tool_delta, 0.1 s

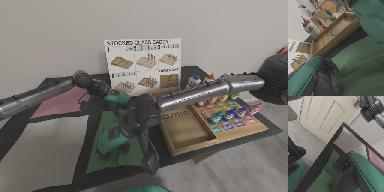R -85 377 104, 0 100 0, -97 0 -23, 40, tips 15 19 125, 21 74 125, 4 74 125, -13 74 122, -27 76 109. L -87 377 276, 1 100 1, -97 2 -22, 40, tips 15 -20 124, 21 -74 126, 4 -75 125, -12 -75 121, -27 -77 109. Base. Head -9 31. Camera 399, 2 69 72, 100 -3 0

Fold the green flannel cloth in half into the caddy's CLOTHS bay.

R499500507500500500499t500500500i500500500m500500500r500500500l500500500 L500500506500500500501t500500500i500500500m500500500r500500500l500500500 B500500500
